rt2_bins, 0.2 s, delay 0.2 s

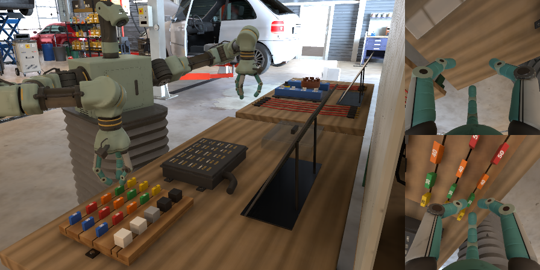R 437 -263 931, 0 0 -100, -97 -24 0, 24, tips 0 -20 147, 17 10 147, -17 10 147. L 360 441 1041, 0 0 -100, 24 -97 0, 71, tips 0 43 146, 37 -22 146, -37 -22 146. Base. Camera 1135 -645 1334, -65 68 -34, 72 69 -1

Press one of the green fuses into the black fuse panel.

0 128 128 119 128 128 128 224 128 132 128 124 126 128 132 126 128 128 128 128 128 128 128 127 128 128 128 128 128 128 128 128 128 128 128 128
